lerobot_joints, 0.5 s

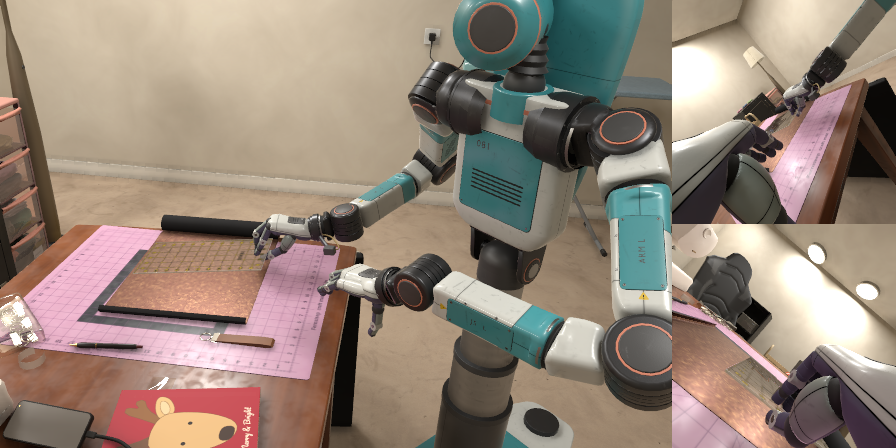R joints -42 26 11 123 -55 -44 92, 310 -455 794, 48 -41 -78, 60 -50 63, 5, tips 17 34 123, 21 53 120, 4 55 120, -12 52 117, -27 53 107. L joints 54 38 -83 122 61 -33 -9, 330 -88 854, 2 -34 -94, -7 94 -34, 93, tips 15 9 122, 21 -103 119, 4 -105 123, -13 -106 119, -28 -102 98. Torso joints 402. Camera 926 581 1478, -56 -69 -45, -79 62 4
{"right_j1.pos": -42.4, "right_j2.pos": 26.1, "right_j3.pos": 11.4, "right_j4.pos": 123.4, "right_j5.pos": -54.5, "right_j6.pos": -44.4, "right_j7.pos": 91.5, "right_grip.pos": 5, "right_thumb_x.pos": 16.7, "right_thumb_y.pos": 33.9, "right_thumb_z.pos": 123.3, "right_index_x.pos": 21.5, "right_index_y.pos": 52.6, "right_index_z.pos": 120.5, "right_middle_x.pos": 4.4, "right_middle_y.pos": 54.5, "right_middle_z.pos": 120.4, "right_ring_x.pos": -11.8, "right_ring_y.pos": 52.0, "right_ring_z.pos": 117.4, "right_little_x.pos": -27.4, "right_little_y.pos": 53.5, "right_little_z.pos": 106.9, "left_j1.pos": 53.5, "left_j2.pos": 38.5, "left_j3.pos": -83.4, "left_j4.pos": 121.5, "left_j5.pos": 61.2, "left_j6.pos": -33.5, "left_j7.pos": -8.8, "left_grip.pos": 100, "left_thumb_x.pos": 15.2, "left_thumb_y.pos": 9.5, "left_thumb_z.pos": 122.0, "left_index_x.pos": 21.3, "left_index_y.pos": -103.4, "left_index_z.pos": 119.1, "left_middle_x.pos": 4.0, "left_middle_y.pos": -104.9, "left_middle_z.pos": 122.9, "left_ring_x.pos": -12.6, "left_ring_y.pos": -105.6, "left_ring_z.pos": 119.4, "left_little_x.pos": -28.4, "left_little_y.pos": -101.5, "left_little_z.pos": 98.4, "t1.pos": 402.0}

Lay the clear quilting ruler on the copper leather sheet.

{"right_j1.pos": -42.4, "right_j2.pos": 27.0, "right_j3.pos": 11.3, "right_j4.pos": 123.0, "right_j5.pos": -50.7, "right_j6.pos": -44.5, "right_j7.pos": 90.2, "right_grip.pos": 0, "right_thumb_x.pos": 18.3, "right_thumb_y.pos": 68.4, "right_thumb_z.pos": 104.6, "right_index_x.pos": 20.1, "right_index_y.pos": 45.4, "right_index_z.pos": 117.4, "right_middle_x.pos": 4.3, "right_middle_y.pos": 49.9, "right_middle_z.pos": 119.3, "right_ring_x.pos": -11.8, "right_ring_y.pos": 52.9, "right_ring_z.pos": 118.4, "right_little_x.pos": -27.3, "right_little_y.pos": 53.3, "right_little_z.pos": 107.1, "left_j1.pos": 53.6, "left_j2.pos": 38.4, "left_j3.pos": -83.4, "left_j4.pos": 121.5, "left_j5.pos": 61.3, "left_j6.pos": -33.5, "left_j7.pos": -8.7, "left_grip.pos": 100, "left_thumb_x.pos": 15.0, "left_thumb_y.pos": 9.4, "left_thumb_z.pos": 121.9, "left_index_x.pos": 21.3, "left_index_y.pos": -103.4, "left_index_z.pos": 119.1, "left_middle_x.pos": 4.0, "left_middle_y.pos": -104.9, "left_middle_z.pos": 122.9, "left_ring_x.pos": -12.6, "left_ring_y.pos": -105.6, "left_ring_z.pos": 119.4, "left_little_x.pos": -28.4, "left_little_y.pos": -101.5, "left_little_z.pos": 98.4, "t1.pos": 401.9}
